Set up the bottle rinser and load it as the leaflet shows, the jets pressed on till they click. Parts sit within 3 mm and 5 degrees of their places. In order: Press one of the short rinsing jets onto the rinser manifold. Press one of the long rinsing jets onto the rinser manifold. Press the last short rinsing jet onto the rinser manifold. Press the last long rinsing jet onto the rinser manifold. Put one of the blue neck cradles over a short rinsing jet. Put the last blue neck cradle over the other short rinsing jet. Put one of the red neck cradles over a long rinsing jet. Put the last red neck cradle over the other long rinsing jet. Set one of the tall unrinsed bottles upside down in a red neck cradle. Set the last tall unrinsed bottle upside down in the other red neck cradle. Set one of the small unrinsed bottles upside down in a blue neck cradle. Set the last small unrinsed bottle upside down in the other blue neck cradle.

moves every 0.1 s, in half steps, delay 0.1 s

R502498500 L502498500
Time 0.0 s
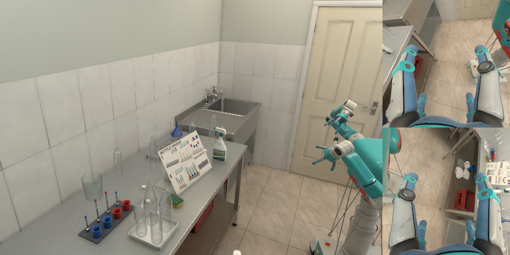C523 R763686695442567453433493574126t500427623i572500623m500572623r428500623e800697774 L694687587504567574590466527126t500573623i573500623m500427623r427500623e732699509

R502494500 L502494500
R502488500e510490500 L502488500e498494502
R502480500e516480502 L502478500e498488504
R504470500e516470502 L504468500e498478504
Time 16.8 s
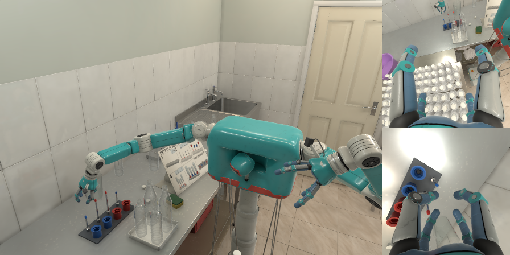C523 R371710514465594495426476562042t500472623i528500623m500528623r472500623e438659571 L577617418431567528505466594126t500573623i573500623m500427623r427500623e659631430

R493578501
R497554501502502501500
R502524501500502500500
R502506501
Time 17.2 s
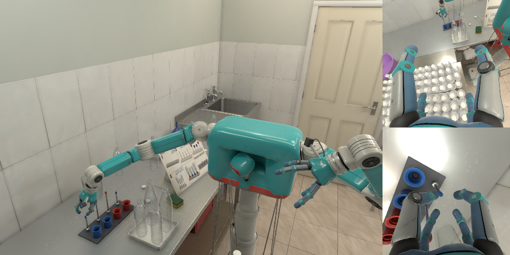C523 R369725514466594497427475564042t500472623i528500623m500528623r472500623e440666564 L577617418431567528505466594126t500573623i573500623m500427623r427500623e659631430

hold
hold
hold
hold
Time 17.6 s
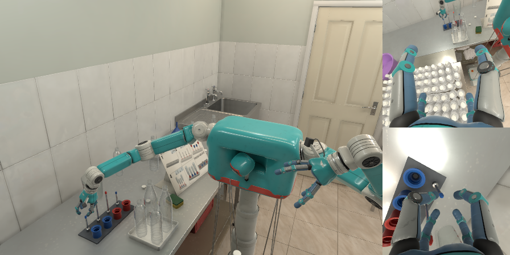C523 R369726514466594497428476565042t500472623i528500623m500528623r472500623e440667564 L577617418431567528505466594126t500573623i573500623m500427623r427500623e659631430

R501494503
hold
R501494503
hold
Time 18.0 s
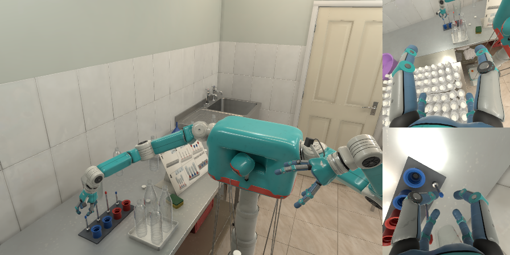C523 R369725514466594497428476565042t500472623i528500623m500528623r472500623e440667564 L577617418431567528505466594126t500573623i573500623m500427623r427500623e659631430

hold
hold
R501518498501500498500t500508500i492500500m500492500r508500500
R500538496t500512500i488500500m500488500r512500500
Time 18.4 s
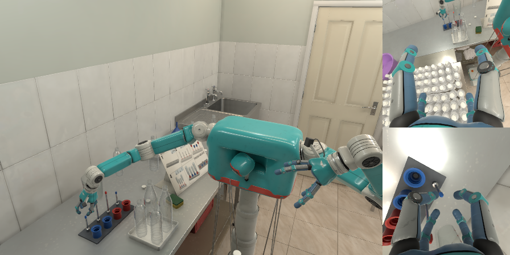C523 R369725514466594497428476565041t500473623i527500623m500527623r473500623e440666565 L577617418431567528505466594126t500573623i573500623m500427623r427500623e659631430

R500554496t500506500i495500500m500495500r505500500
R499558497t500505498i492500497m500492497r508500497
R502556501t500503500i496500500m500496500r504500500
R502542501t500502499i496500499m500496499r504500499
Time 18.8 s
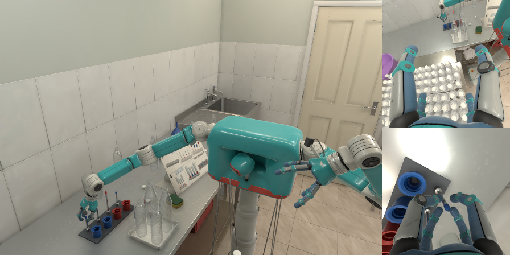C523 R369737513467594497428476565021t500483622i517500622m500517622r483500622e443670558 L577617418431567528505466594126t500573623i573500623m500427623r427500623e659631430

R502522501t500505498i493500497m500493497r507500497
R502506501t500501501i499500501m500499501r501500501
Rt500501500i498500500m500498500r502500500
Rt500504499i494500498m500494498r506500498
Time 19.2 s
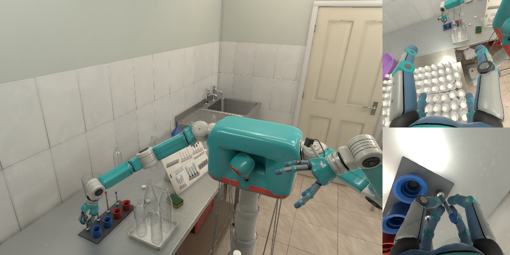C523 R369742513466594497428476565014t500486622i513500622m500513622r487500622e444672554 L577617418431567528505466594126t500573623i573500623m500427623r427500623e659631430

Rt500503501i498500501m500498501r502500501
Ri498500502m500498502r502500502
Rt500502501i504500502m500499502r496500502
Rt500505500m500496500
